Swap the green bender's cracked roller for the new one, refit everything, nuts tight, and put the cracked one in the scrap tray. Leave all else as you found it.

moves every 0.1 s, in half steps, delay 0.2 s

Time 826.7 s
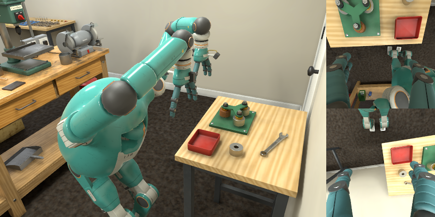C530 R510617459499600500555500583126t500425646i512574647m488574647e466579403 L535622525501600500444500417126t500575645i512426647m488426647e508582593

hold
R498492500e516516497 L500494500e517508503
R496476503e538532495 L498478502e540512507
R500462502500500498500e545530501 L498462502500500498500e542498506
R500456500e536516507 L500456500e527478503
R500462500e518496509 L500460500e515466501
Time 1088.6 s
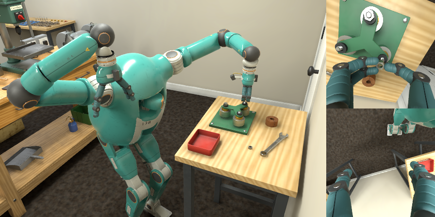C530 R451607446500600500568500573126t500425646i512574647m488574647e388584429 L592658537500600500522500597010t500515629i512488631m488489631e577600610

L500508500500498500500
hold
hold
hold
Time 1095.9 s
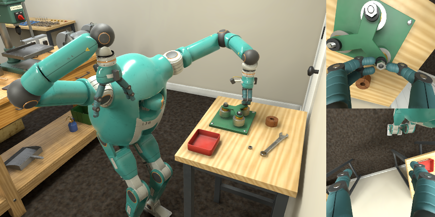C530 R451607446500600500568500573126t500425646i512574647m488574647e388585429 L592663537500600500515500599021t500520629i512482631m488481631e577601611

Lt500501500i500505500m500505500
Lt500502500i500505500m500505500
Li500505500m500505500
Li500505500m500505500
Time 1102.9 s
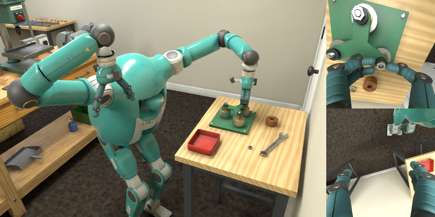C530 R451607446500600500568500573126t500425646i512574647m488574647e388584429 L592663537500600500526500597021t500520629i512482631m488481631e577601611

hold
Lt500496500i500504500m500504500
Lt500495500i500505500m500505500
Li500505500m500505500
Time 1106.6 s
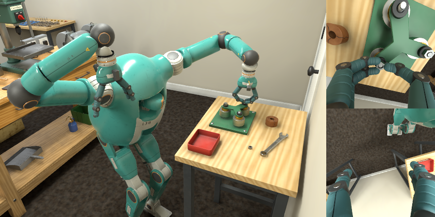C530 R451607446500600500568500573126t500425646i512574647m488574647e388585429 L592663537500600500406500534006t500515629i512492631m488492631e577603611

L500498498498612502500
L500498500498570500500
hold
L500498498500504500500
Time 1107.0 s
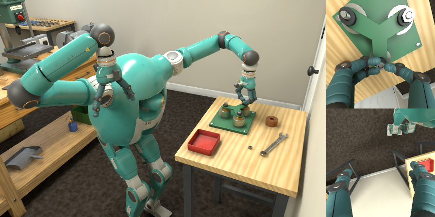C530 R451607446500600500568500573126t500425646i512574647m488574647e388585429 L592663537500600500461500592006t500515629i512492631m488492631e577603611

hold
hold
L500498498500496500500t500495498i500505497m500505497
L500498498500484500500t500498499i500502499m500502499
L500498498500444500500t500501500i500499500m500499500
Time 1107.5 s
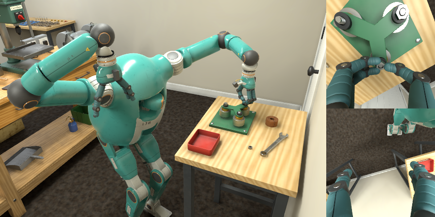C530 R451607446500600500568500573126t500425646i512574647m488574647e388585429 L592663537500600500466500594006t500515629i512492631m488492631e577603611

L500498498502404500500t500502500i500498500m500498500
L500500500502386498500t500503500i500496500m500497500
L500500500502382498500t500504500i500495500m500496500
L500500500502382500500t500506501i500489500m500491499
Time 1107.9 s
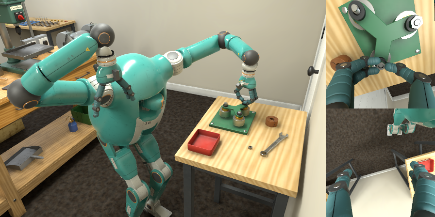C530 R451607446500600500568500573126t500425646i512574647m488574647e388585429 L592663537500600500432500573009t500517630i512491631m488490632e577603611

L500502500500382500500t500503499i500492499m500490498e500496498
L500500500500382498500t500499500m500494499
L500500500502382498500i500499500m500498500
L500500500502382500500m500501500
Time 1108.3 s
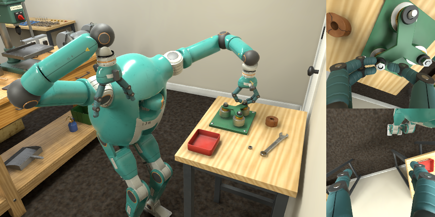C530 R451607446500600500568500573126t500425646i512574647m488574647e388584429 L592663537500600500400500495023t500523630i512483631m488483631e577603611

L500500500502382500500e498492500
L500500502502380498500m500501500
L500500502502382498500
L500500500500382498500
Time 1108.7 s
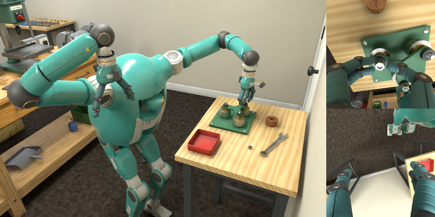C530 R451607446499600500568500573126t500425646i512574647m488574647e388584429 L592663537500600500441500419022t500520630i512481631m488481630e577603611

L500500500500382498500
L500500500502382500500
L500500500502382500500
L500500500502382500500
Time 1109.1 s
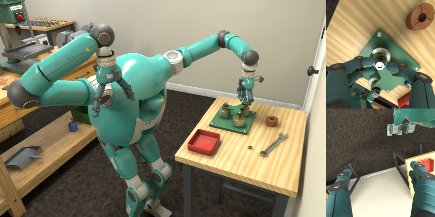C530 R451607446500600500568500573126t500425646i512574647m488574647e388584429 L592663537500600500525500403022t500520630i512481631m488481630e577602611

L500500502500382498500e498492498
L500500500500382498500
L500498500502382498500
L500500500502382500500
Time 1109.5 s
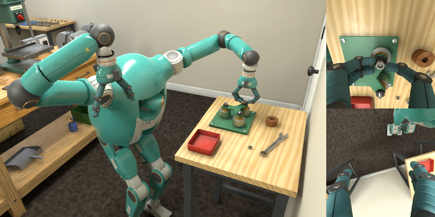C530 R451607446500600500568500573126t500425646i512574647m488574647e388584429 L592663537500600500591500458022t500520630i512481631m488481630e577602611

L500500500500382500500
L500500500500382500500
L500500500502382498500e500496498
L500500500502380498500
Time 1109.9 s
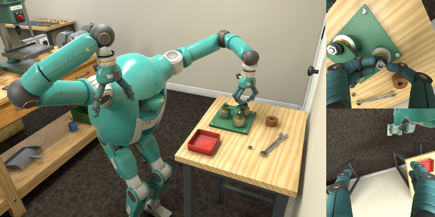C530 R451607446499600500568500573126t500425646i512574647m488574647e388584429 L592663537500600500590500544022t500520630i512481631m488481630e577602611

L498500498500390500500
L498500500500432500500
L500500500500474500500
hold
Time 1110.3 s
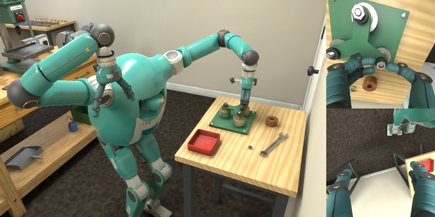C530 R451607446500600500568500573126t500425646i512574647m488574647e388584429 L592663537500600500525500597022t500520630i512481631m488481630e577601611

hold
Lt500496500i500505500m500504501
Lt500495500m500505501
Li500506500m500505500
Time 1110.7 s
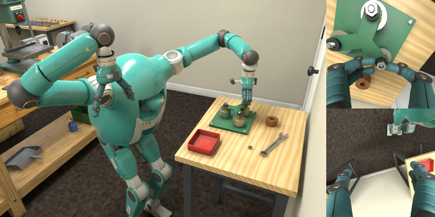C530 R451607446500600500568500573126t500425646i512574647m488574647e388584429 L592663537500600500514500599021t500520630i512482631m488481630e577601611

Lt500501499i500506499m500506499
Lt500502499i500506499m500506499
Li500505500m500505500
Li500499500m500505500
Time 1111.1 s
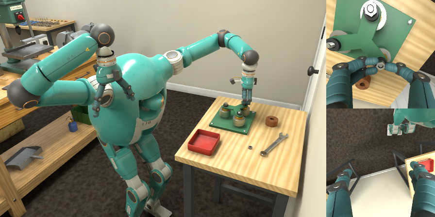C530 R451607446500600500568500573126t500425646i512574647m488574647e388584429 L592663537500600499514501599013t500518630i512488631m488488631e577601611

Li500499500m500505500
Lt500497499i500502499m500501499
Lt500495499i500504499m500502498
Lt500494498i500505498m500503497
hold
L500500502500508500500m500504497
L500500502500550500500
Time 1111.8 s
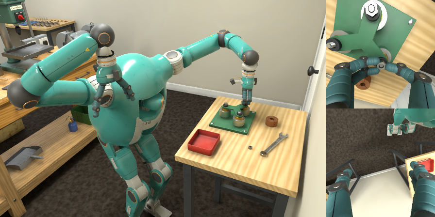C530 R451607446500600500568500573126t500425646i512574647m488574647e388584429 L592663537500600500514500599010t500518629i512490631m488491631e577601611

L500500502500594500500
L500500502500614500500t500495498i500506497m500505497e500496498
L502500500500618500500
L502500500498618502500m500506497
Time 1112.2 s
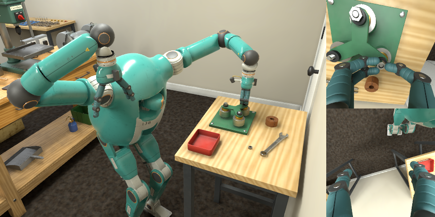C530 R451607446500600500568500573126t500425646i512574647m488574647e388584429 L592663537500600500548500587009t500517629i512490631m488491631e577602611

L502500500498618502500t500495497
L502500500498620500500
L502500500498620500500i500507496
L504500499498618500500e500498498
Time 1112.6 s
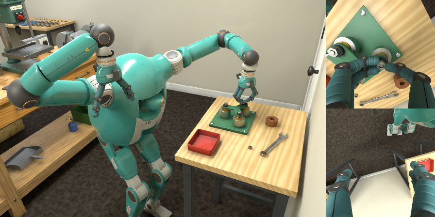C530 R451607446500600500568500573126t500425646i512574647m488574647e388584429 L592663537500600500598500518009t500516629i512490631m488491631e577602611

L504500497498618500500
L504500497498620500500
L502500498498620500500
L501500496498618500500
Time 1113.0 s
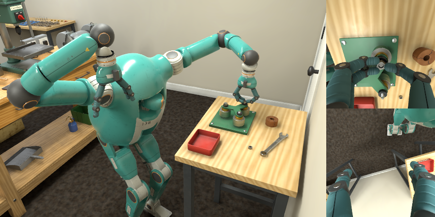C530 R451607446500600500568500573126t500425646i512574647m488574647e388585429 L592663538500600500576500435009t500516629i512490631m488491631e577602611

L501500496498618500500e501496494
L501500496498620502500
L501500496498620502500
L499500496498620500500
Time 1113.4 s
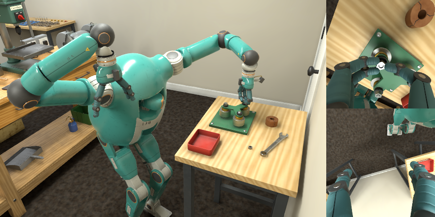C530 R451607447500600500568500573126t500425646i512574647m488574647e388585429 L592663538500600500498500400009t500516629i512490631m488491631e577602611

L499500496498620500500
L499500496498618502500
L497500496498618502500
L497500496498620502500e500496498
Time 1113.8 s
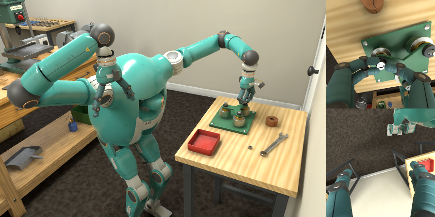C530 R451607446500600500568500573126t500425646i512574647m488574647e388585429 L592663538500600500420500439009t500516629i512490631m488491631e577603611

L497500496498620502500
L497500496498620502500
L496500499498620502500
L496500499498620502500
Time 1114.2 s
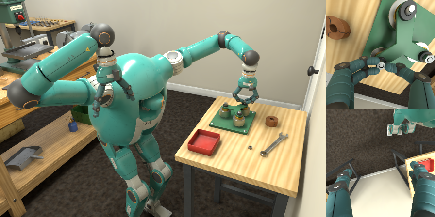C530 R451607446500600500568500573126t500425646i512574647m488574647e388585429 L593663537500600500403500523009t500516629i512490631m488491631e577603611

L498500498498610502500
L498500500500570500500t500496499m500506496
L498500500500526500500
hold
